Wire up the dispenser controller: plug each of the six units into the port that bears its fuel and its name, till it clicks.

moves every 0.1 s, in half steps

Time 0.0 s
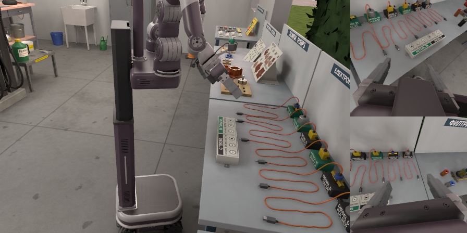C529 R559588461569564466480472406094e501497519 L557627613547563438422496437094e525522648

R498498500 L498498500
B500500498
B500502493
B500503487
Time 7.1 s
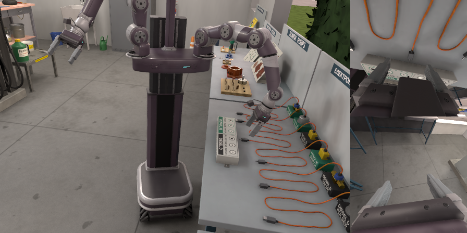C529 R371588536464564432407472523094e430497592 L602671537463593502494500400094e598557561

hold
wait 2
L489514498500500502460
L480530492500500502460
L482544494500500500460
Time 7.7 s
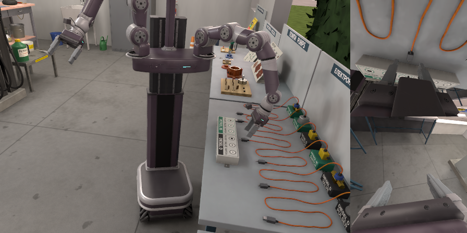C529 R371588536464564432407472523094e430497592 L599676536462593502494500400049e598561560

L489550496500500500473
L496542499
L498530502
L500514502
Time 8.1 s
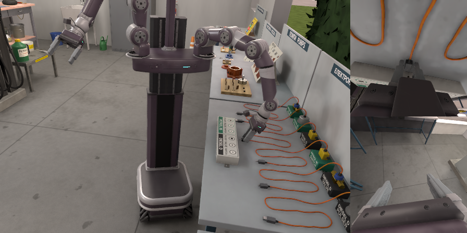C529 R371588536464564432407472523094e430497592 L598685536462592503494500400027e597570559

hold
hold
hold
L498498502500500500473
hold
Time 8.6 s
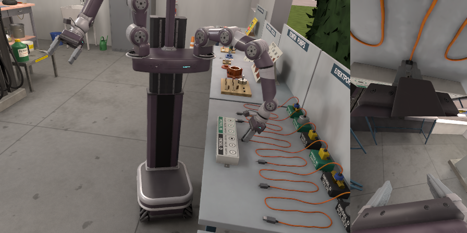C529 R371588536464564432407472523094e430497592 L598685536462592503494500400017e597570559

hold
hold
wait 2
L500476500500500498500
L497450497497500495500
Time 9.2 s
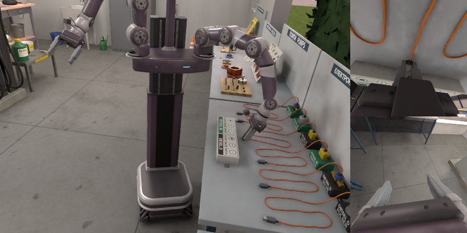C529 R371588536464564432407472523094e430497592 L598681535463593502494500400017e597568559

L495430489493498485500
L493418477488498474500
L486416464481498461500
L482420455478500454500
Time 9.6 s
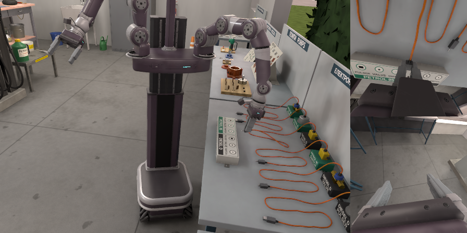C529 R371588536464564432407472523094e430497592 L596664529487599491494490401017e589546558

L480436455477500458500
L482454457476502466500
L485464460477504470500
L485468460477504468500
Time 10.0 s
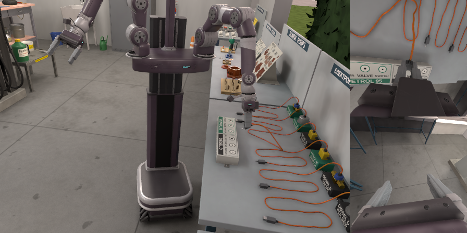C529 R370588536464564432407472523094e430497592 L593655521510596476489477403017e574536560

L479470458476506464500
Re500498500 L474474456477506460500e425524531
L473478451482506453500e428524499
L472482449489504447500e432528468
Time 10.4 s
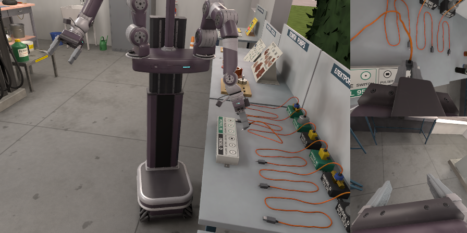C529 R370588536464564432407472523094e430497592 L589650510538583460475467409017e558540565

L473488451496498444500
L477496458504492444500
L475502462510484445500
L472508465513478448500
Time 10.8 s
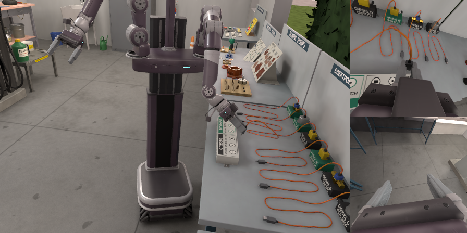C529 R370588536464564432407472523094e430497592 L582648499575558468470485406017e542551552

L469520470515472454500
L468532474513472464500
L468544482509478474500
L473548489504488483500
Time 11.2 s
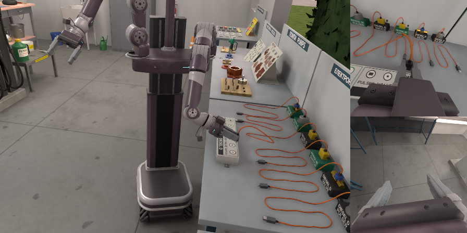C529 R370588536464564432407472523094e430497592 L575656494592539488487500401017e530576543

L485540495
L494526499498502498500
hold
L500502502
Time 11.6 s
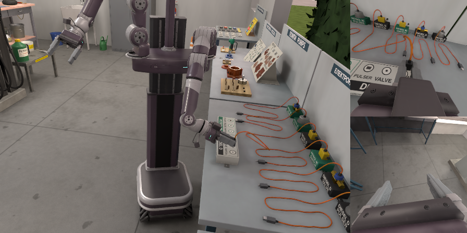C529 R370588536464564432407472523094e430497592 L573661493592537488487500401017e528587544

hold
hold
hold
hold
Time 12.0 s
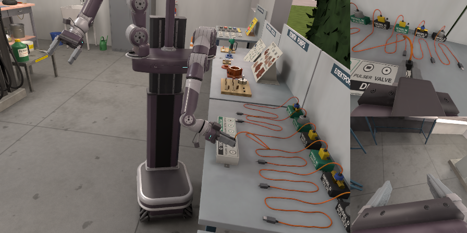C529 R370588536464564432407472523094e430497592 L573661493592537488487500401017e528587544

L505498503
hold
hold
hold
hold
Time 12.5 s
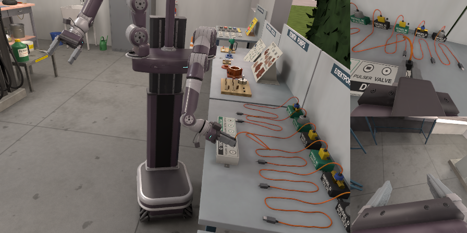C529 R370588536464564432407472523094e430497592 L573661493592537488487500401017e528586544

hold
hold
hold
hold
L503508505
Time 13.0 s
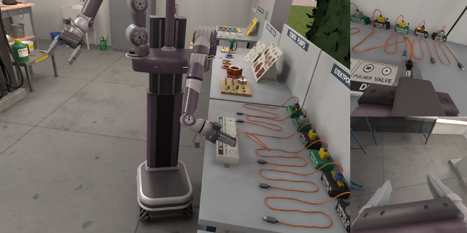C529 R370588536464564432407472523094e430497592 L573661493592537488487500401017e528586544

L506516507502500500500
L506520509
L504520507502500500500
L503516503
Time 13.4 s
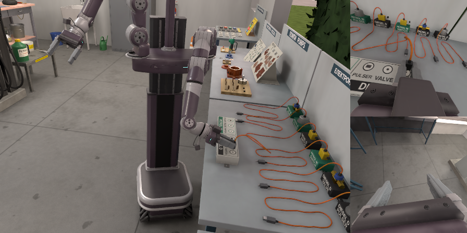C529 R370588536464564432407472523094e430497592 L574666495592536489487502401017e528591544

L503514503
L500510502
L500508502
L501508504
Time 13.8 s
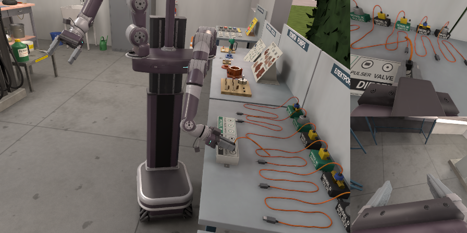C529 R370588536464564432407472523094e430497592 L574668495592536489487502401017e529594545

L503506503
L500504502
hold
hold
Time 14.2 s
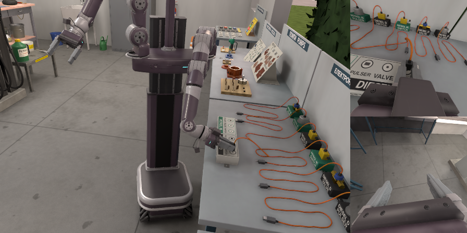C529 R370588536464564432407472523094e430497592 L574669495593536488487502401017e529595545

L502512502501502504500
L504520501501502506500
L504526501501500506500
L504530501502500508500
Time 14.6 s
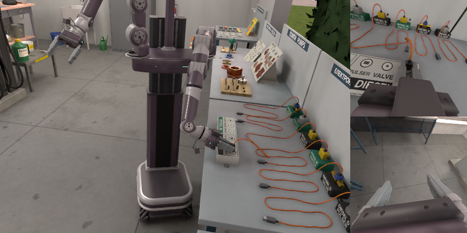C529 R370588537464564432407472523094e430497592 L574670495593536489487502401017e529597545

L504534501
L504538501502502510500
L506536501
hold
hold
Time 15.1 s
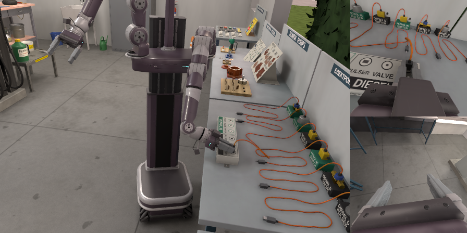C529 R370588537464564432407472523094e430497592 L574671495593536488487501401017e529600546

L504518501504500507500
L502506502503500503500
L502500502
L502498502500500502500
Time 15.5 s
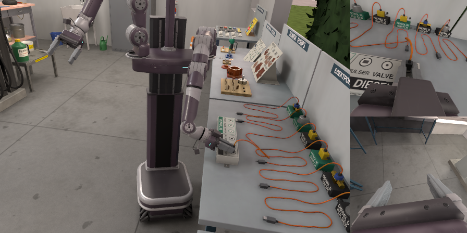C529 R370588536464564432407472523094e431497592 L574671495592537488487502401017e529597545

L500496502500500500500
hold
hold
L500500502500500500527
L498500502
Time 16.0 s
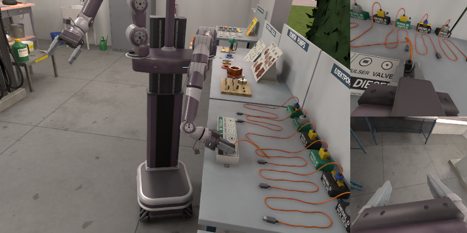C529 R370588536464564432407472523094e430497592 L574671495592537488487502401040e529597545

L486488503499506504500
L476472503496514509500
L475456507491522516500
L480446512489526525500
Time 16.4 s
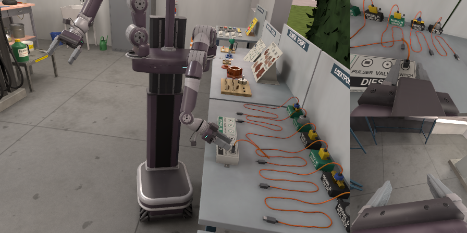C529 R370588536464564432407472523094e430497592 L569664495586544474474495404044e527583545

L491440523489528535500
Re500502500 L501440533489528543500e543360546
L510448547490522549500
L519456557495514554500
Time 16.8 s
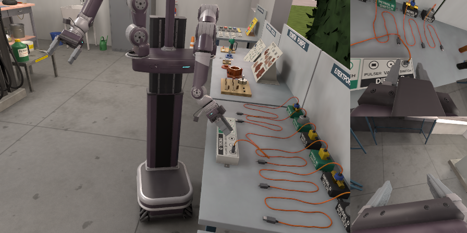C529 R370588536464564432407472523094e431497592 L569652503560566455461475411044e535553554

L527462570502506557500
L534466581510500557500
L542470597517494551500
L548476610524492546500
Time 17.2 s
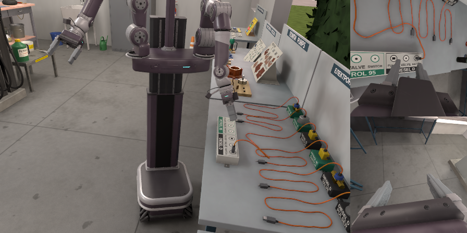C529 R370588536464564432407472523094e430497592 L576645521529588462474469409044e551533571

L554486615531492538500
L554494615534492534500
L546502600533494528500
L541510587527496523500
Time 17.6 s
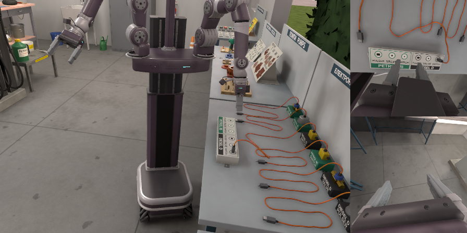C529 R370588536464564432407472523094e430497592 L586643544507598484484485402044e568521573

L539514584525496521500
L542520597524498525500
L545530611524500534500
L546540617521502539500
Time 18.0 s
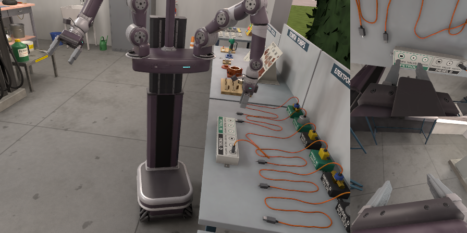C529 R371588536464564432407472523094e430497592 L594647561488599498486497401044e589522573

L543548613517502539500
L535558597510500539500
L529564578508500535500
L520564555506500527500
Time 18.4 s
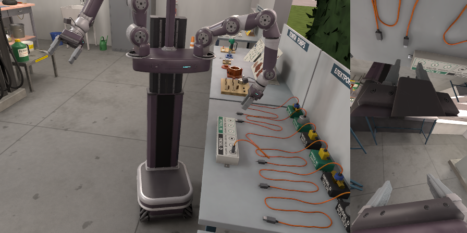C529 R371588536464564432407472523094e430497592 L602661583456590506485500401044e610539585

L512560534504500518500
L506548517502500510500
L502532508
L499516504
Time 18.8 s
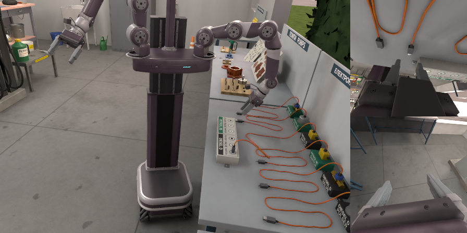C529 R371588536464564432407472523094e430497592 L603670586450586507485500401044e616552589

hold
hold
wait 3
L498500498
hold
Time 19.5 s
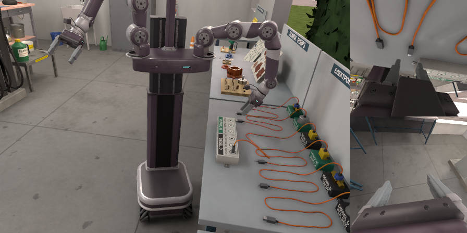C529 R371588536464564432407472523094e430497592 L603670586450587507485500401044e616553588

L498498498
hold
hold
hold
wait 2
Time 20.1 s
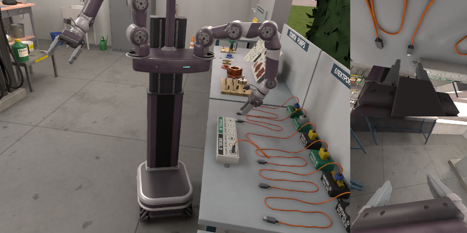C529 R371588536464564432407472523094e430497592 L603670586451587507485500401044e616553588

L498518500500498500483
L496536501500496500500
L498548500500496500500
L498550500
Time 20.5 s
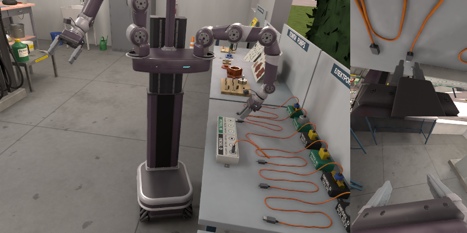C529 R371588536464564432407472523094e430497592 L602677586450586507488500401027e617559588

L498542500
L498528500
L498512500
hold
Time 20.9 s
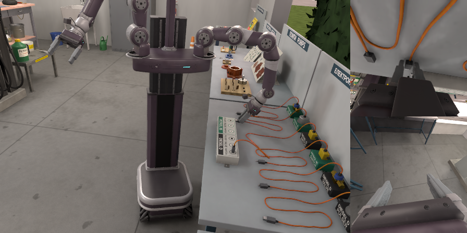C529 R371588536464564432407472523094e430497592 L602684586450586506488500401027e617566588

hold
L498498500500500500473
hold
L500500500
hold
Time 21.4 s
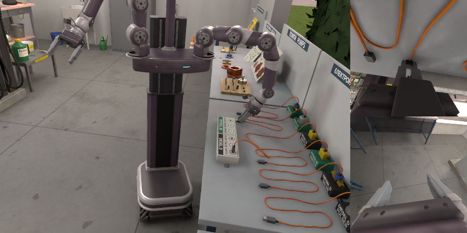C529 R371588536464564432407472523094e430497592 L602684586450586506488500401017e617566588

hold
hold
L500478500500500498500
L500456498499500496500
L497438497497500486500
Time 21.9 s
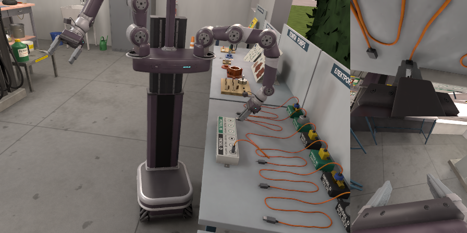C529 R371588536464564432407472523094e430497592 L602681586451587506488500401017e617561588

L494424493495500477500
L489418486494500464500
L486422483495500456500
L486440483495500460500
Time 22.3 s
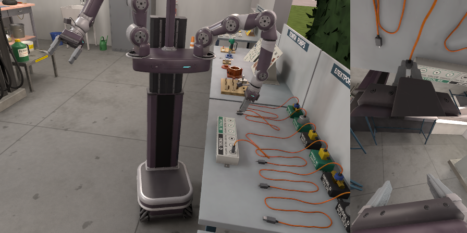C529 R371588536464564432407472523094e430497592 L601663583477597502488499401017e608537585

L488462484495500468500
L491472488496500472500
L490472490498500472500
L481474486498500464500
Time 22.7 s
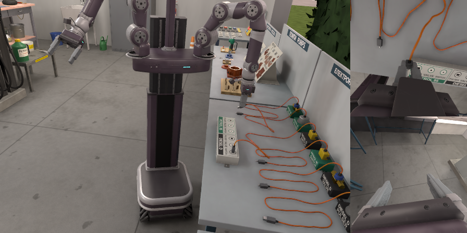C529 R371588536464564432407472523094e430497592 L599656581498600500487500401017e591528585

L473478479499500457500
L469486478502496454500
L471494480508494451500
L478500482509494449500
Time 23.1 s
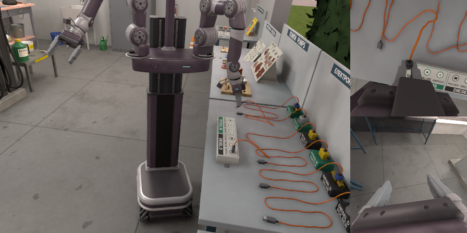C529 R370588537464564432407472523094e430497592 L593652576536593504491508401017e568529581

L481506486507494447500
L481512486499496447500
L479516486492500446500
L479522488487506452500
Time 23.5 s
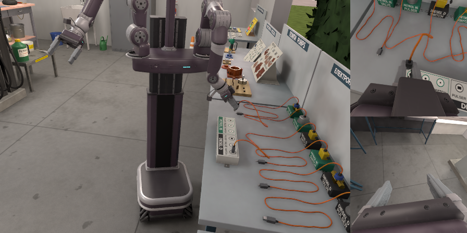C529 R371588536464564432407472523094e431497592 L589654573571570507499511401017e548544567

L479528488485512458500
L479534490485514470500
L482538492488516482500e445576493
Re504502501 L487534495490512492500e463556492
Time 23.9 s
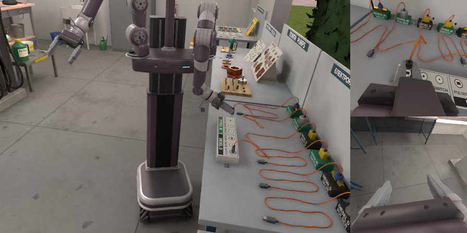C529 R370588536464564432407472523094e431497592 L585661571586550492490502400017e533564564

Re500498500 L491528498496508499500e478538494
L496516501498504500500
hold
L500502502
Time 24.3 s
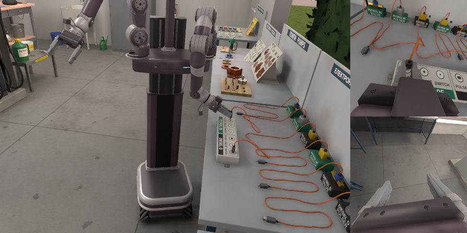C529 R370588536464564432407472523094e431497592 L584665570587549488487499401017e530569563

hold
hold
hold
hold
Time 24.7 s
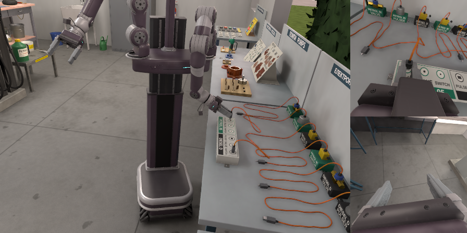C529 R370588536464564432407472523094e431497592 L584665570586549488487499401017e530570563

hold
hold
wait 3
L506498499502500502500
L509500496504502501500
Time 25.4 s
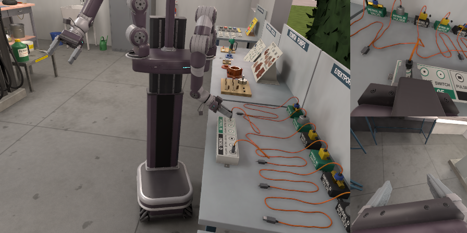C529 R370588536464564432407472523094e431497592 L584665570586549488487500401017e530569563

L505508497
L502514500
L500514502
L500510502
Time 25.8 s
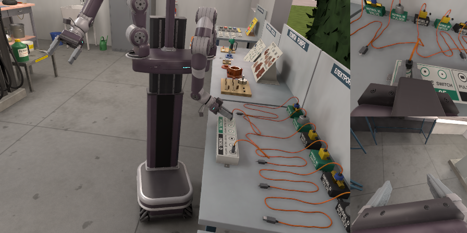C529 R370588536464564432407472523094e431497592 L585667570586549488486501401017e531572562

hold
hold
hold
L502510502
L504516501501500504500
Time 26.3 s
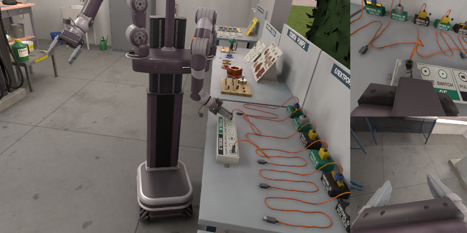C529 R370588536464564432407472523094e431497592 L585668570587549488486501401017e531573562

L504520501502500508500
L504522499
L504526499502500508500
L506528499503500512500
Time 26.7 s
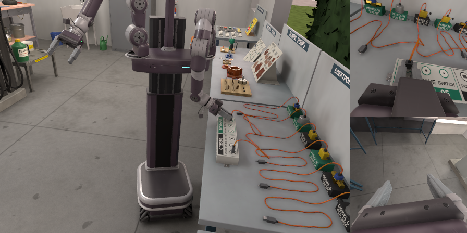C529 R370588537464564432407472523094e431497592 L585670570587549488486501401017e532574562

hold
hold
L504512501501500506500
L502504502500500502500
